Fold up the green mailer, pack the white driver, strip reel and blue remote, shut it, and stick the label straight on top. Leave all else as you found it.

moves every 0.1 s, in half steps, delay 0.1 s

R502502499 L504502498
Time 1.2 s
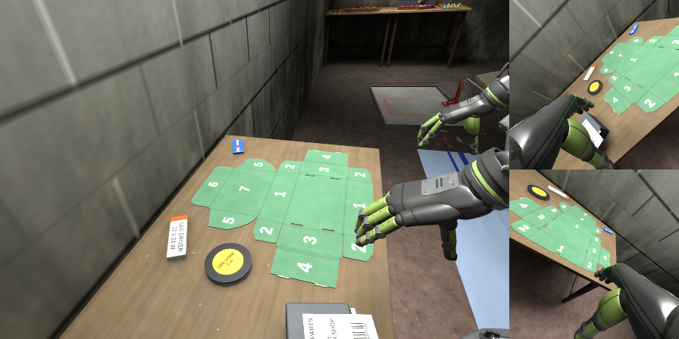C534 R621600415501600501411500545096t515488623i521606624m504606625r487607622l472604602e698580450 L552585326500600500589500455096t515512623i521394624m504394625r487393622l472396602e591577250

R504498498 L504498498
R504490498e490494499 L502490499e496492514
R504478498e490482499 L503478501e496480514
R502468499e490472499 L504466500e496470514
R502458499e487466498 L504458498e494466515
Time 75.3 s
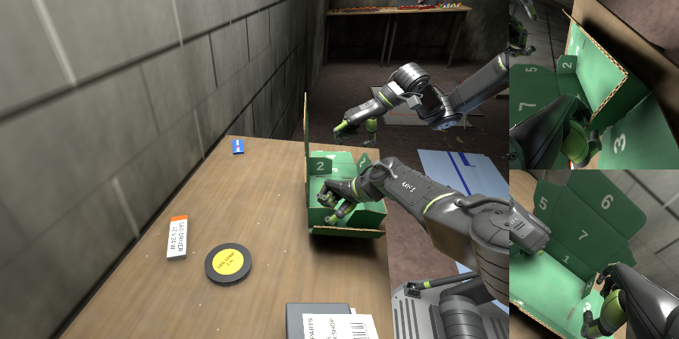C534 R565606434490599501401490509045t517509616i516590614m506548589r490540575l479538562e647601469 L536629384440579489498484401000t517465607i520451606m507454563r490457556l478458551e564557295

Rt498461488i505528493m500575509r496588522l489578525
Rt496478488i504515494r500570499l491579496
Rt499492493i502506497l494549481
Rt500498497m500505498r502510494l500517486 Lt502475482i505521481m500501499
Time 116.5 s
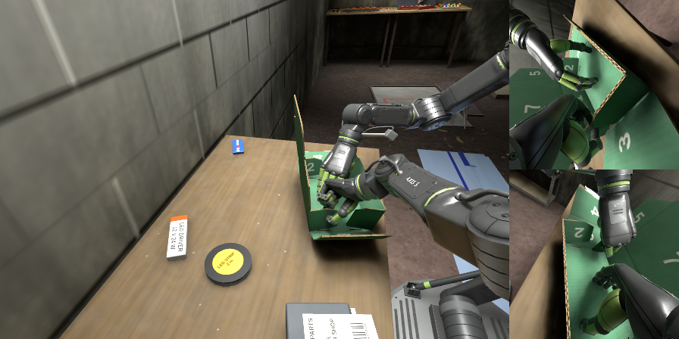C534 R555634415499600500439500421072t512505624i521590625m504592626r488592622l472593608e635598464 L536627383439578484507485401000t518465607i520451606m506454563r490457556l478458551e563556297

R511508496499516498500t505499500 L488508502500514500500
R511508494499516498500t505499500 L488508502500516500500e497486499
R511508494500516500500 L486508503499516498500
R512508493500516500500t505499501 L487508505499516498500
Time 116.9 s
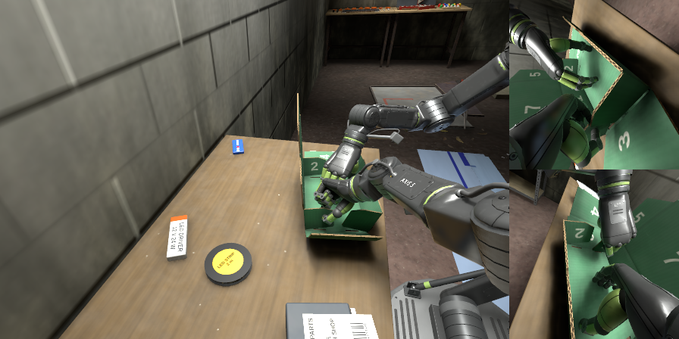C534 R556634414499600500430500428072t514504624i521590625m504591625r488592622l472593608e637600463 L534627384438578491496485401000t518465607i520451606m506454563r490457556l478458551e563553296

R513508495499516498500m500498500 L489508506497516499500
R511508496499514498500 L489508506498514501500
R509508495499512498500 L489508506500512500500
R507508496497508499500m500501500 L493508504499510498500
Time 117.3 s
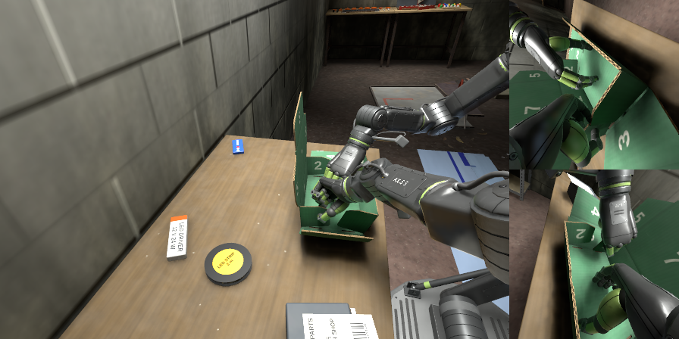C534 R558634413500600501423500436072t516503625i521590625m504589625r488592622l472593608e640602462 L532627385437577497486485402000t518465607i520451606m506454563r490457556l478458551e562550297

hold
Lt503474481i505520483m500501499
R504508500500502500500t504499500m500501500
hold
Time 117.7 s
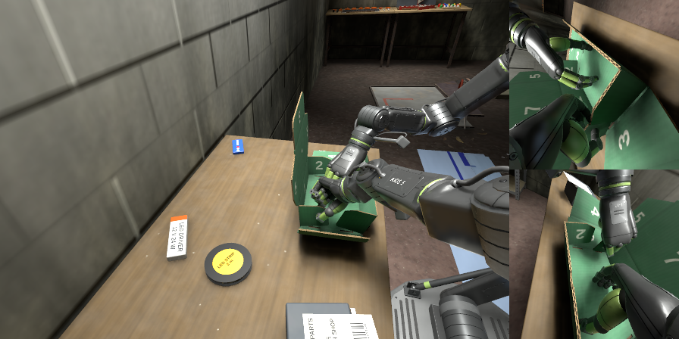C534 R558634413500600500421500438072t515503625i521590625m504589625r488592622l472593608e640603461 L531627386437578499483485403000t518465607i520451606m506454563r490457556l478458551e561549297

Rt504499499m500502500
R501482502
R493440504t503500499 L498508501499500503500
R489408508498504501500t498500500 L502508499
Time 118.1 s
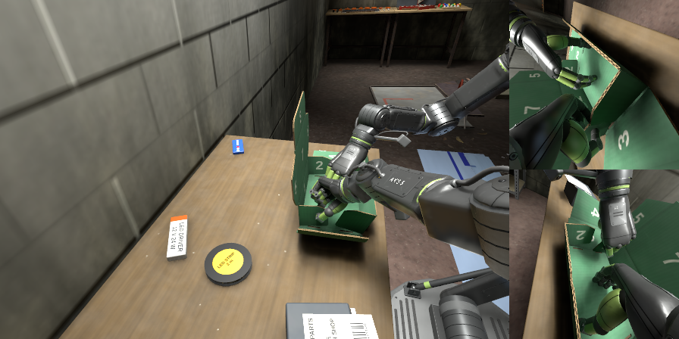C534 R558631413500600501421501439074t519502624i521590625m504591625r488592622l472593608e640602461 L531627386437577499483485403000t518465607i520451606m506454563r490457556l478458551e561549297

R494406515498510501500t497500500 L503508496499500503500
R503420530500522500500t497500501m500499500
R510434547500536500500 L502508499
R514452554498546501500
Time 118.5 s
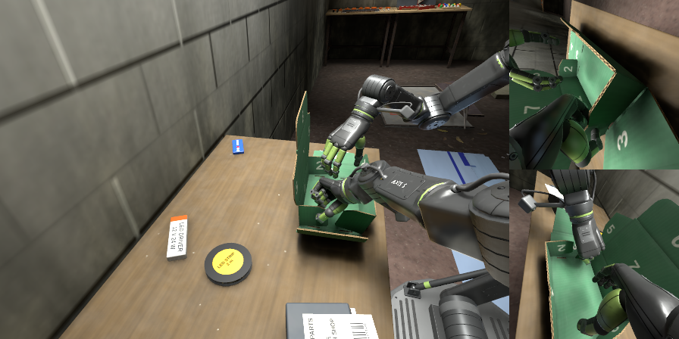C534 R557612418500600500414500449074t516502624i521590625m504591625r488592622l472593608e635598464 L531628386435576499484485403000t518465607i520451606m506454563r490457556l478458551e562551296

R516468555499550503500t499501500
R515482549498552505500
R512490539499554510500
R512498530500552512500
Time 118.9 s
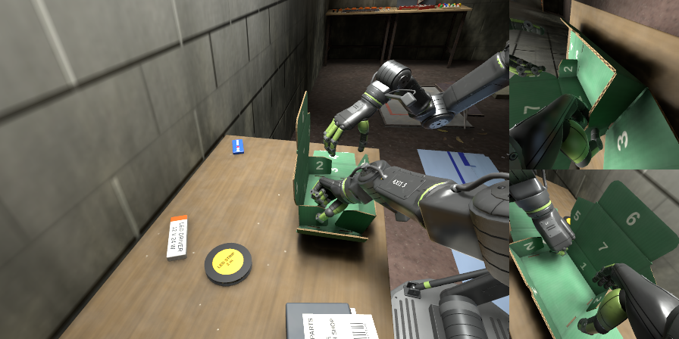C534 R560606429496600499401496486072t515503625i521590625m504591625r488592622l472593608e639599467 L531628386435576499484485403000t518465607i520451606m506454563r490457556l478458551e562551296

R512500523500546512500
R509500516499534507500
R505500509500520504500
R502500504501508502500
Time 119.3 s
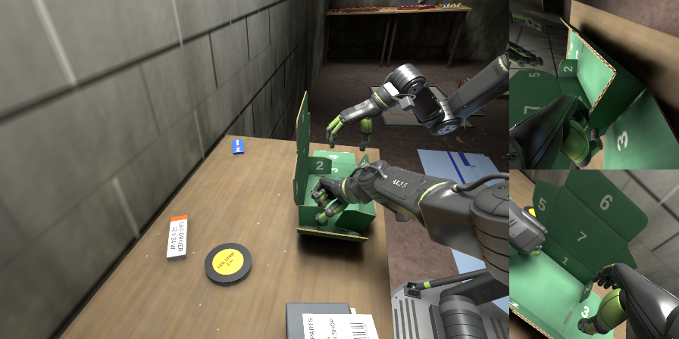C534 R562606434488599501402488517072t515503625i521590625m504591625r488592622l472593608e644603464 L531628386435576499484485403000t518465607i520451606m506454563r490457556l478458551e562551296

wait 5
R500500500
hold
hold
Rt500498500i500501500m500501500r500501500l500501500
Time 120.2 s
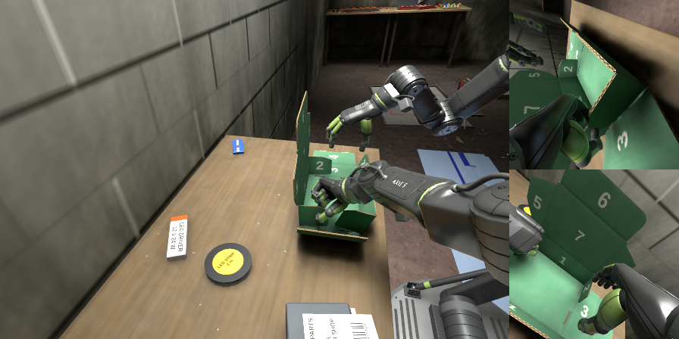C534 R562606435488599502402488518072t515503625i521590625m504591625r488592622l472593608e645603463 L531628386435576499484485403000t518465607i520451606m506454563r490457556l478458551e562551296

R502498499t500487499i500513500m500513500r500513500l500509496
Rt500478494i500525493m500525494r500522495l500521488
Rt500473491i500533484m500531488r500531487l498529479
Rt500472483m500527484r500527484
Rt499481487i500515488
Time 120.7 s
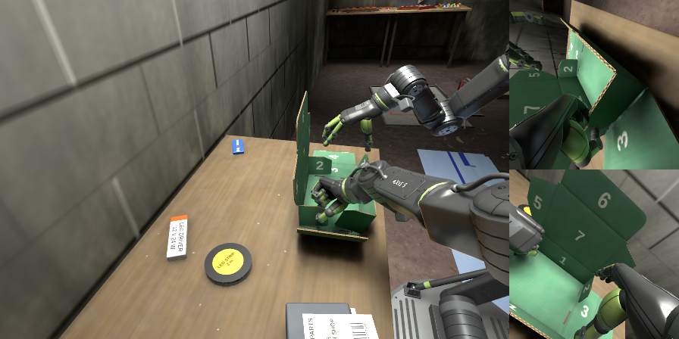C534 R562606434488599502402488518096t515483620i521614621m504613620r488613617l472611598e645603463 L531628386435576499484485403000t518465607i520451606m506454563r490457556l478458551e562551296

Rt499489490i500508492m500509493r500508493l499505494
Rt500491492l499503496
hold
Rt501499499
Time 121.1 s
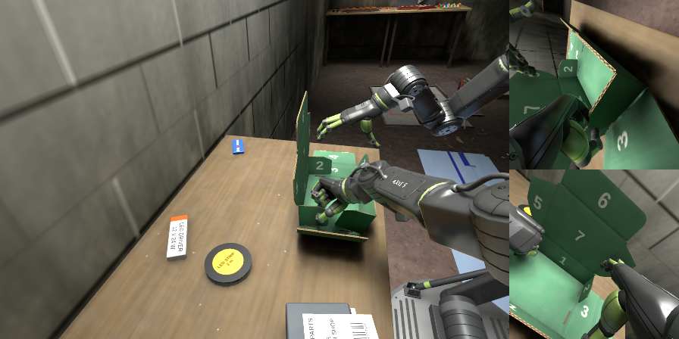C534 R562606434488599502402488518096t514464607i521629608m504630608r488630605l470623586e645603463 L531628386435576499484485403000t518465607i520451606m506454563r490457556l478458551e562551296

R502516499500502500500
R502542499499504498500 Lt503474480i505520484
R504554500499504498500
R504552500499504498500
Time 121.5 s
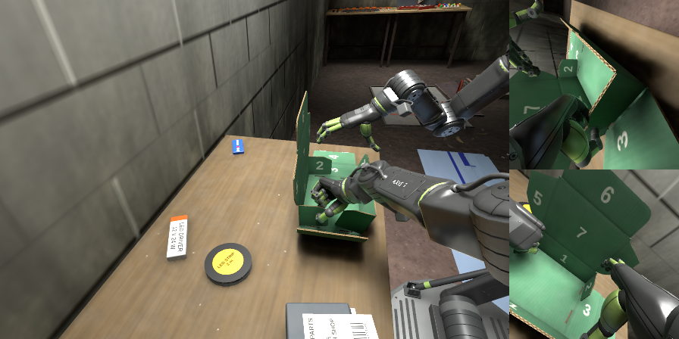C534 R562611434489599502403489520096t515464606i521630607m504631608r488631604l470623586e647604462 L531628386435576499484485403000t518465607i520451606m506454563r490457556l478458551e562551296

R503540501
R502522499
R502510499
hold
